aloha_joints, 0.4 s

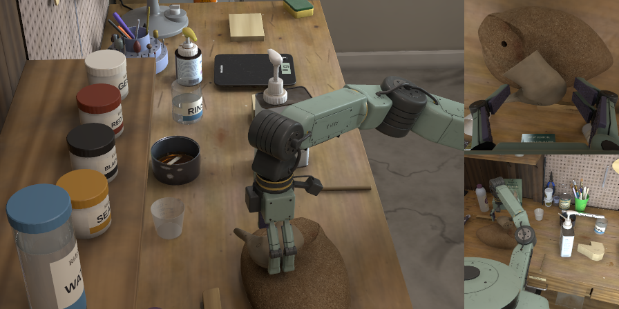R joints 7 111 -88 51 -74 105 -143, 824 220 1019, 0 0 -100, -17 99 0, 108. Torso joints 611. Base. Camera 952 1245 1980, -4 -81 -59, -100 6 0
[0.126, 1.944, -1.528, 0.896, -1.300, 1.836, -2.499, 0.90, 0.611, 0.000, 0.000, 0.000]

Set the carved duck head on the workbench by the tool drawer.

[0.146, 1.922, -1.530, 0.940, -1.305, 1.807, -2.480, 0.90, 0.612, 0.000, 0.000, 0.000]
